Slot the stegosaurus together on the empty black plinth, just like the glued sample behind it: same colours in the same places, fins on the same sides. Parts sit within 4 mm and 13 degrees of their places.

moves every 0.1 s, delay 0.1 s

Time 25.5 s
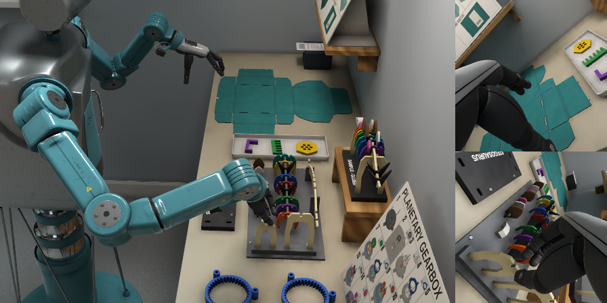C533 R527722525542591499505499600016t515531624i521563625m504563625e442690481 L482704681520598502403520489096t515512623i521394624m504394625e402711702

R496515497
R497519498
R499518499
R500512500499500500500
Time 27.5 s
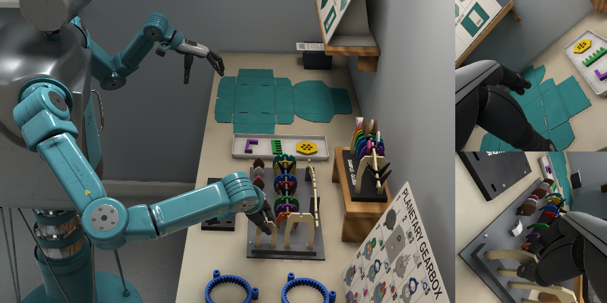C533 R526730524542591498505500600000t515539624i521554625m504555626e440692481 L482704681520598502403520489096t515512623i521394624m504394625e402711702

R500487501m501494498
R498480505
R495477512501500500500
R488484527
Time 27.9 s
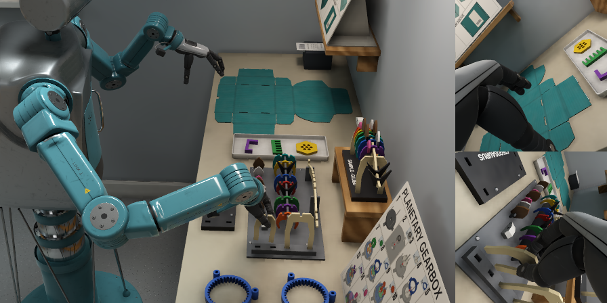C533 R525723526542591498505500600000t516539624i521554625m505553626e441690481 L482704681520598502403520489096t515512623i521394624m504394625e402711702

R482493543
R478500552501500500500
R478500553502499500500
R478501553
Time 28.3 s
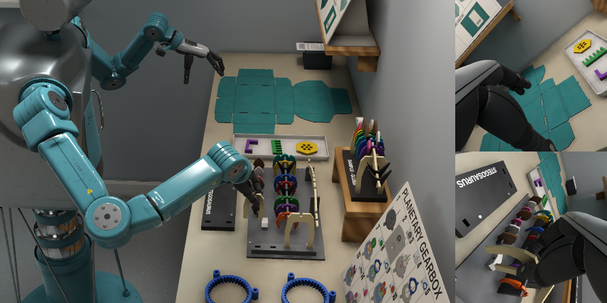C533 R517721546542591499504499600000t516539624i521554625m505553626e442694484 L482704681520598502403520489096t515512623i521394624m504394625e402711702

R478500552
R478500552502500500500
R478500552
R478500552
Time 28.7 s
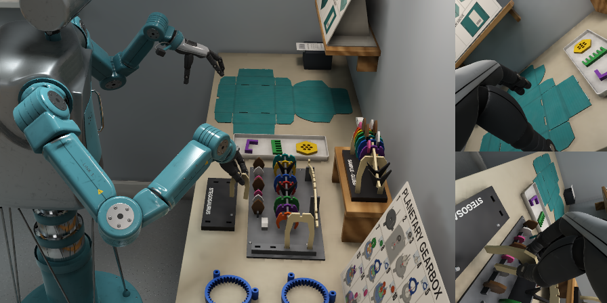C533 R508721568542591501504497600000t516539624i521554625m505553626e446699492 L482704681520598502403520489096t515512623i521394624m504394625e402711702

R479500552501499500500
R479501551502499500500
R480503548
R485509534
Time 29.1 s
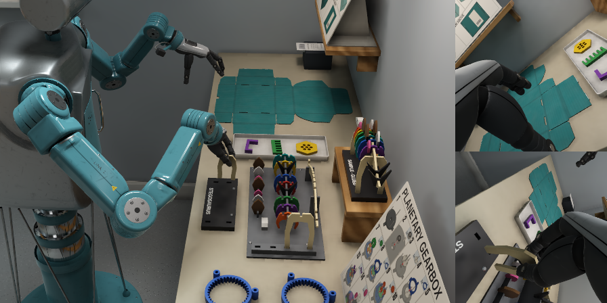C533 R499722592542591503503495600000t516539624i521554625m505553626e450704506 L482704681520598502403520489096t515512623i521394624m504394625e402711702

R492514518
R497512506
hold
hold
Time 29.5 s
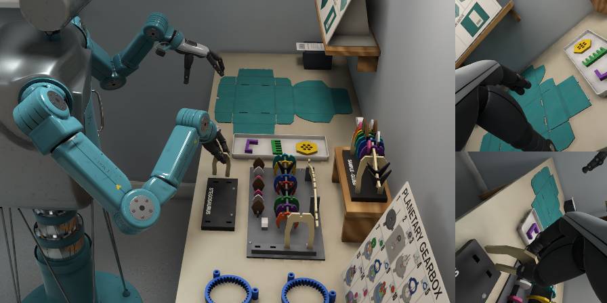C533 R498726595542591503503495600000t516539624i521554625m505553626e450707509 L482704681520598502403520489096t515512623i521394624m504394625e402711702

hold
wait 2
R501499499
hold
hold
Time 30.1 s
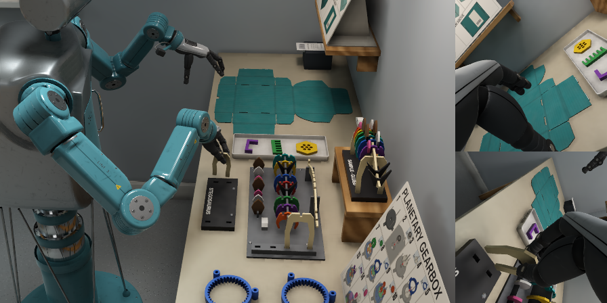C533 R498725594542591503503495600000t516539624i521554625m505553626e450707509 L482704681520598502403520489096t515512623i521394624m504394625e402711702

hold
R500501500498499499500
R500502501496497498500
R500503501494497498500t499510497
R499503501494497498500
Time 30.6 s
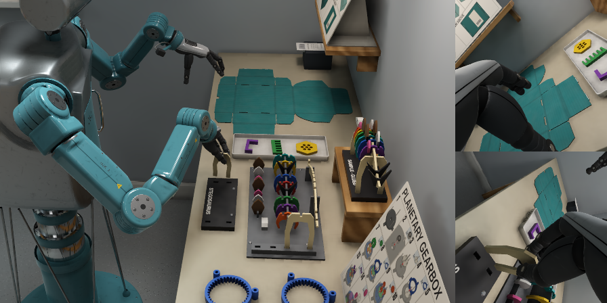C533 R498726595544590500500500600000t516539624i521554625m505553626e451706510 L482704681520598502403520489096t515512623i521394624m504394625e402711702

R499503501495497498500
R499503500495496498500
R500503500494496498500
R500502501495497498500
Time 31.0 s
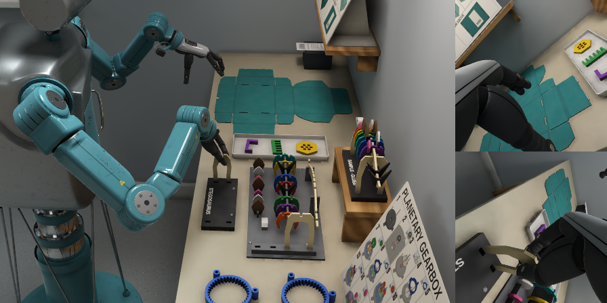C533 R498727594547588495495508600000t516539624i521554625m505553626e453705511 L482704681520598502403520489096t515512623i521394624m504394625e402711702

R500503501497498499500
R499506500
R500506500
R500506500
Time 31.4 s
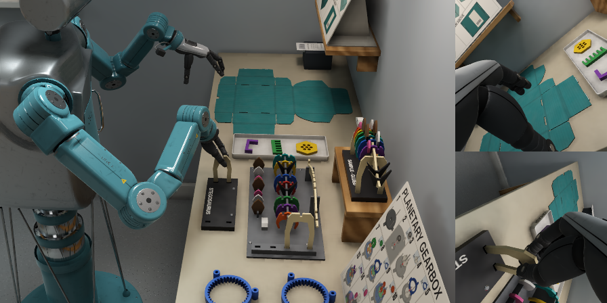C533 R498729595548588494494511599000t516539624i521553625m505553626e453705512 L482704681520598502403520489096t515512623i521394624m504394625e402711702

hold
R500504499
hold
hold
R501499499
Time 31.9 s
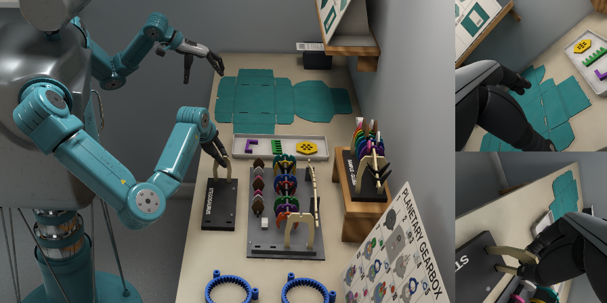C533 R498729595548587494493511599000t515539624i521553625m505553626e453705512 L482704681520598502403520489096t515512623i521394624m504394625e402711702

R501495499
R501492500
R500491500
R499494500
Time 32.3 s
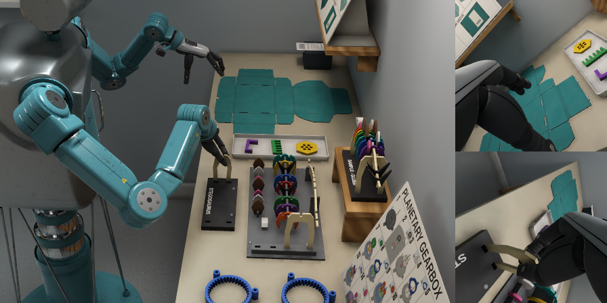C533 R498726595548588494494511599000t515539624i521553625m505553626e454704512 L482704681520598502403520489096t515512623i521394624m504394625e402711702

R500497500
hold
hold
hold
R500502501498501499500
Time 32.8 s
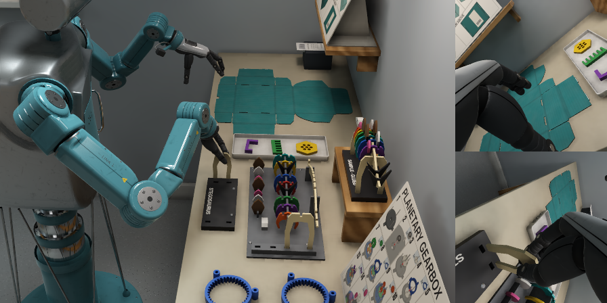C533 R498726595548588493494511599000t515539624i521553625m505553626e454703512 L482704681520598502403520489096t515512623i521394624m504394625e402711702

R500504501496502498500
R499504502496502498500
R499504501497502499500
R500505500498501499500
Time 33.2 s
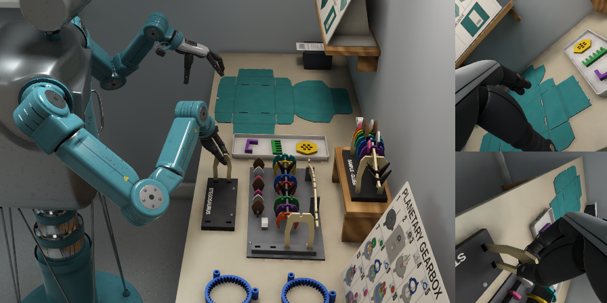C533 R498728595549586488497516599000t515539624i521553625m505553626e455704514 L482704681520598502403520489096t515512623i521394624m504394625e402711702

R500506500
R500506500
R500506500
R500504500
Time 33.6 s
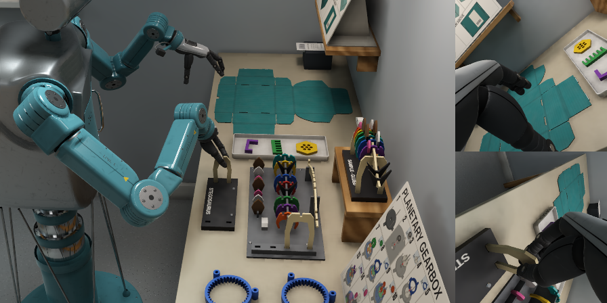C533 R498730595550586487497517599000t515539624i521553625m505553626e454705514 L482704681520598502403520489096t515512623i521394624m504394625e402711702

hold
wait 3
R500501500
R500503500
R500504499
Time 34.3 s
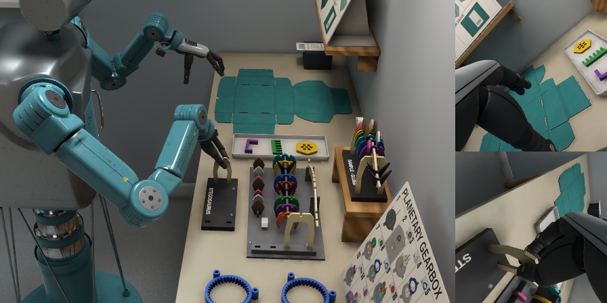C533 R498731595550586487497517599000t515539624i521553625m505553626e454705514 L482704681520598502403520489096t515512623i521394624m504394625e402711702

R500504499
hold
hold
R500501500t501508498i500496499m500496498
